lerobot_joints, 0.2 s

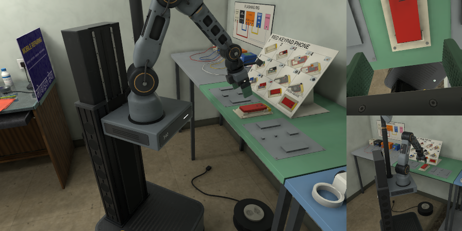R joints -44 16 123 -1 21 3, 374 303 122, 26 24 -94, 67 -74 0, 94. Torso joints 523. Base. Camera 617 -696 540, -46 75 -48, 87 50 -6
{"j1.pos": -44.2, "j2.pos": 15.9, "j3.pos": 122.9, "j4.pos": -1.5, "j5.pos": 20.6, "j6.pos": 3.1, "grip.pos": 100, "t1.pos": 523.3, "forward.pos": 0.0, "left.pos": 0.0, "turn_left.pos": 0.0}

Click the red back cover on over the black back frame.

{"done": true}
